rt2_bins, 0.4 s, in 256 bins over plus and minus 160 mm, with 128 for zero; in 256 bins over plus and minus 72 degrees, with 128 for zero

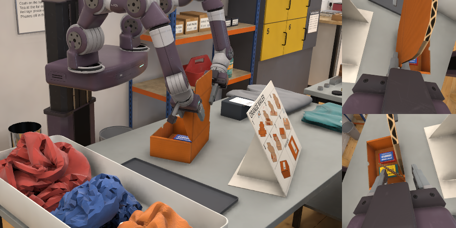R 434 -87 181, 0 71 -71, 100 1 1, 67. L 437 95 182, -2 -71 -71, -100 1 1, 8. Base. Camera 929 -1506 731, -35 87 -34, 92 39 3

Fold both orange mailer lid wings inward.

0 130 128 128 128 128 128 228 128 128 128 128 128 128 255 128 128 128
